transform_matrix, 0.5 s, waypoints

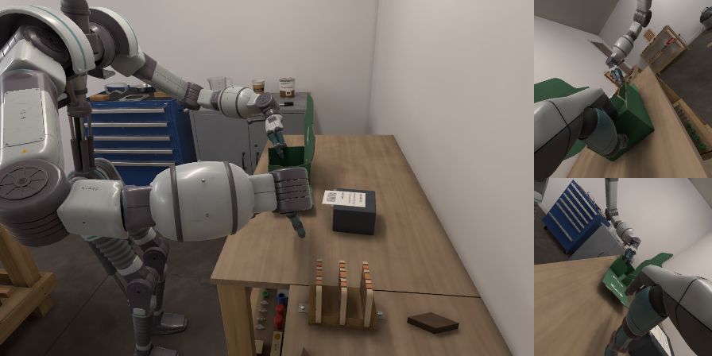R 652 -351 73, 27 34 -90, -8 94 33, 73, tips 22 -6 154, 22 120 156, 8 54 93. L 639 102 47, 28 -40 -87, -1 91 -42, 0, tips 19 -50 151, 25 -74 154, 9 -57 79. Base. Camera 585 -1105 559, -1 89 -45, 100 -2 -6
right matrix: -0.960 -0.077 0.268 0.652 0.019 0.941 0.338 -0.351 -0.278 0.330 -0.902 0.073; gripper: 0.073; thumb: 0.022 -0.006 0.154; index: 0.022 0.120 0.156; middle: 0.008 0.054 0.093
left matrix: -0.961 -0.006 0.277 0.639 -0.121 0.908 -0.401 0.102 -0.249 -0.419 -0.873 0.047; gripper: 0.000; thumb: 0.019 -0.050 0.151; index: 0.025 -0.074 0.154; middle: 0.009 -0.057 0.079
base: 0.000 0.000 0.000

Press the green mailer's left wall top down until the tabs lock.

right matrix: -0.961 -0.077 0.266 0.654 0.019 0.941 0.338 -0.350 -0.276 0.330 -0.903 0.071; gripper: 0.065; thumb: 0.022 -0.004 0.155; index: 0.022 0.117 0.156; middle: 0.008 0.055 0.091
left matrix: -0.965 -0.014 0.261 0.640 -0.144 0.863 -0.484 0.104 -0.219 -0.505 -0.835 0.029; thumb: 0.024 -0.063 0.147; index: 0.027 -0.056 0.148; middle: 0.009 -0.056 0.078
